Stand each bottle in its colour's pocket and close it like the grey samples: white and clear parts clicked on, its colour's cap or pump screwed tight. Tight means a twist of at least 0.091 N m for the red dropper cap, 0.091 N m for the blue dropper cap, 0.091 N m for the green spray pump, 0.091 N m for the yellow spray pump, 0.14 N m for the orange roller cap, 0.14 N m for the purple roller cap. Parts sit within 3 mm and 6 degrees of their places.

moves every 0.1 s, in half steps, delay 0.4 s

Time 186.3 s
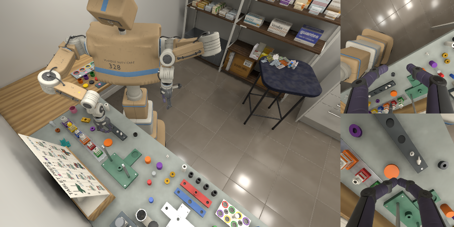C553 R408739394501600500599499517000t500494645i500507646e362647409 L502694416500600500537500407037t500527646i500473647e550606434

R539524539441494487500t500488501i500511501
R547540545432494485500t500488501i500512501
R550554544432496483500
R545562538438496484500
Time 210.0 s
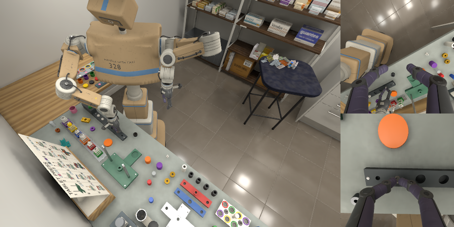C553 R417760409500600500424500565002t500491646i500510647e374659410 L503694416500600500537500407037t500527646i500473647e550605433

hold
hold
Ri500493498
hold
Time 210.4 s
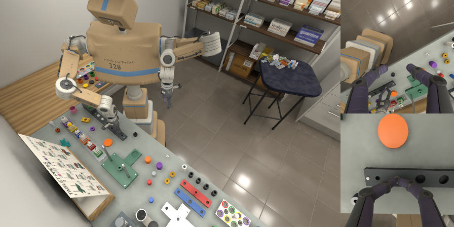C553 R417760409500600500424500565001t500492646i500509646e374659410 L503694416500600500537500407037t500527646i500473647e550605433

R497494503
R497490503
hold
hold
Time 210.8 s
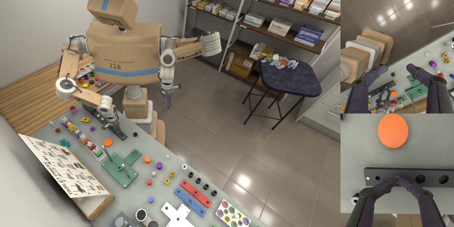C553 R417760409500600500424500565000t500492646i500509647e374659410 L503694416500600500537500407037t500527646i500473647e550605433

hold
hold
hold
hold
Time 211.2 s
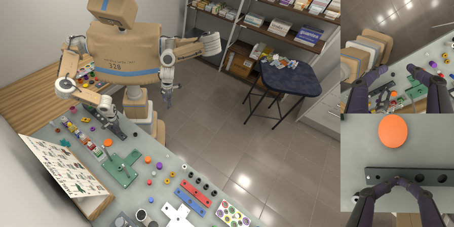C553 R417759409500600500424500565000t500492646i500509647e374658410 L503694416500600500537500407037t500527646i500473647e550605433

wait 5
R494470501
R484440501e484454490
R454420496
R424418494502500500500
R398424490504500501500
R384440489503500503500
R373462489505500503500
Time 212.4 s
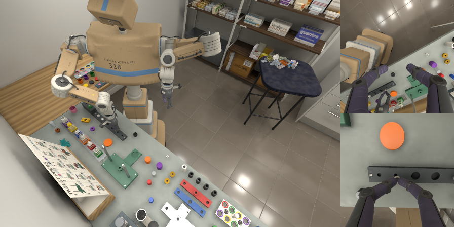C553 R415752409500600499424500565000t500492646i500508647e372654409 L503694416500600500537500407037t500527646i500473647e550605433

R369482490505500503500
R367496491505500505500
R369500492505500505500e412490546
R373502491e424490549
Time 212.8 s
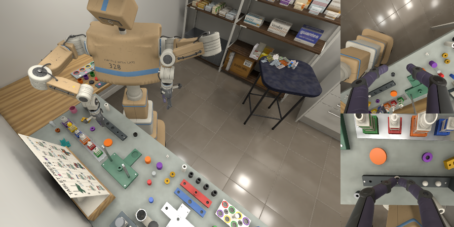C553 R394738406499600501424499565000t500492646i500508647e353642410 L503694416500600500537500407037t500527646i500473647e550606433

R381506491502500502500
R411516495502500502500
R447522499
R478516499
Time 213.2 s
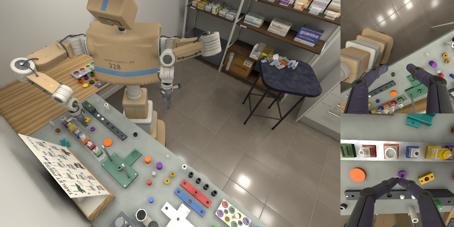C553 R368737404497600505424495565000t500492646i500508647e331639420 L502694416500600500537500407037t500527646i500473647e550606433

hold
R502498502
hold
hold
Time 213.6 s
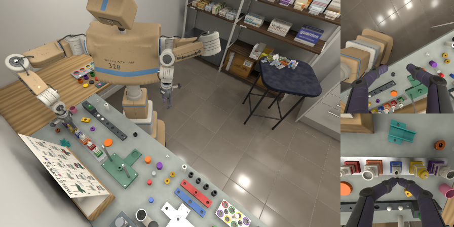C553 R351741403496600506424494565000t500492646i500508647e321640428 L502694416500600500537499407037t500527646i500473647e550606433

Ri500493497
R503496503
hold
R503496503
hold
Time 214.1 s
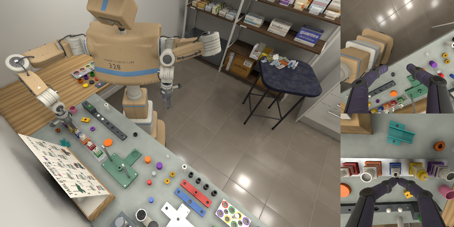C553 R351742403496600505424493565000t500492646i500508647e321640428 L502694416500600500537499407037t500527646i500473647e550606433

R502498502
hold
R502506502
R500518500
R500522500
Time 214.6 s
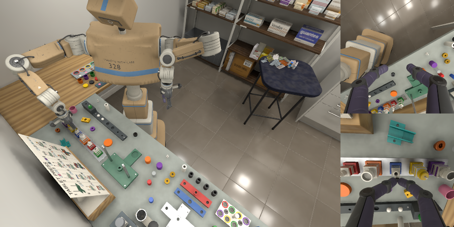C553 R351741403496600505424493565000t500492646i500508647e321640428 L502694416500600500537499407037t500527646i500473647e550606433

hold
hold
hold
hold
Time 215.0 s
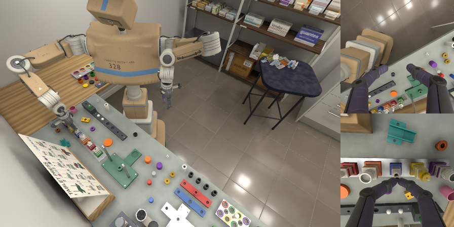C553 R351744403496600506424493565000t500492646i500508647e322641427 L502694416500600500537499407037t500527646i500473647e550606433

R502498502
R502500502
R502504502
R502508502
R502510502
R500510502
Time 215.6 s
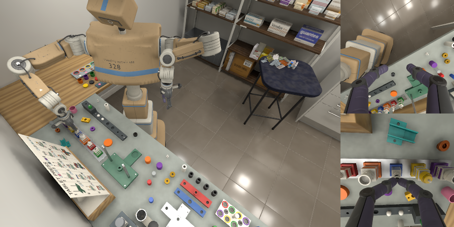C553 R351745403496600505424493565000t500492646i500508647e322642427 L502694416500600500537499407037t500527646i500473647e550606433

hold
hold
hold
R501506504
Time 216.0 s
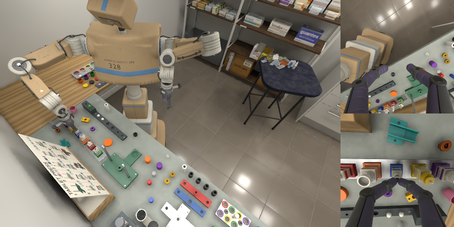C553 R352747403496600505424493565000t500492645i500509647e322643426 L502694416500600500537499407037t500527646i500473647e550606433

R501508504
R501512504
R501516504
R501518504
hold
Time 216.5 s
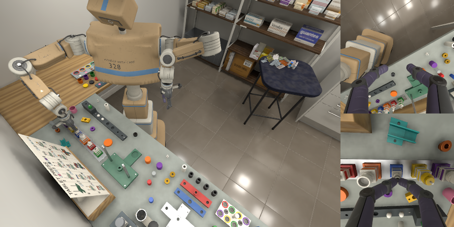C553 R351747403496600505424493565000t500492645i500509646e322643426 L502694416500600500537500407037t500527646i500473647e550606433

hold
hold
R503516507501500504500
R505516507499500512500
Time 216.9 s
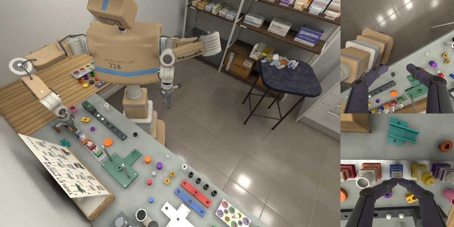C553 R351748403495600505424493565000t500493645i500510646e323644426 L503694416500600500537499407037t500527646i500473647e550606433

R507520508
R503518507499500506500
R501518506
hold
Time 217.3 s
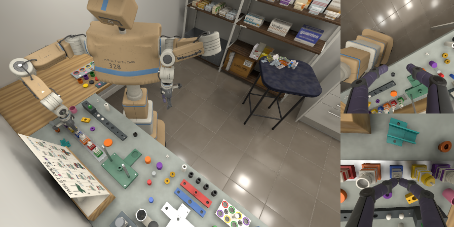C553 R352748403493600506424491565000t500494645i500509646e323644425 L502694416500600500537500407037t500527646i500473647e550606433

R499498504
hold
hold
hold
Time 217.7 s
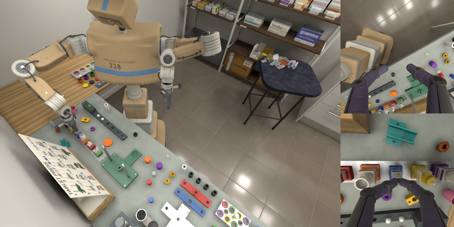C553 R352749403489599505425488565000t500495644i500510646e326645423 L503694416500600499537499407037t500527646i500473647e550606433

hold
hold
R501498504t500502500i500496499
R501496504t500501500i500499500
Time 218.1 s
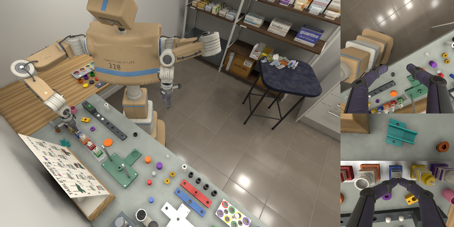C553 R352748403489599505425489565000t500493645i500510647e326644423 L502694416500600500537500407037t500527646i500473647e550606433

Rt500498500i500502500
R499494504t500496500i500504500
R503476505498504500500t500492500i500506500
R510458510497510497500t500497500i500501499
R533454528493530492500t500488500i500510499
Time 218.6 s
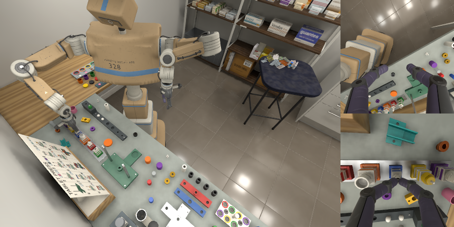C553 R352748403489599505425489565001t500493645i500510647e326644423 L502694416500600500537499407037t500527646i500473647e550606433

R553464546490550488500
R562478552493550486500i500508500
R554488544496538489500
R533494526497522493500
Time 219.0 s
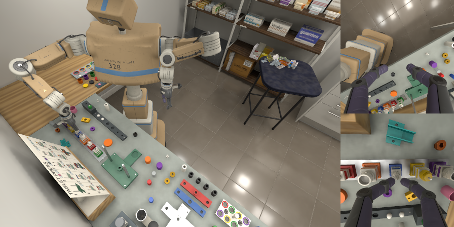C553 R353743404491600504428491569011t500487645i500514647e323641426 L502694416500600500537500407037t500527646i500473647e550605433

hold
hold
R500498502
hold
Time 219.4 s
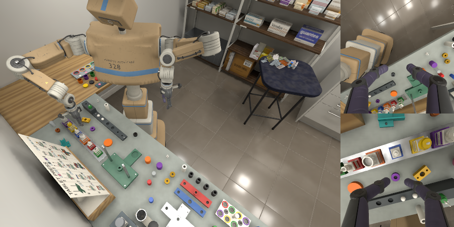C553 R365739413499600500452500588029t500477645i500522646e322642427 L502694416500600500537499407037t500527646i500473647e550606433

hold
B498503497
B494513488
B489526476
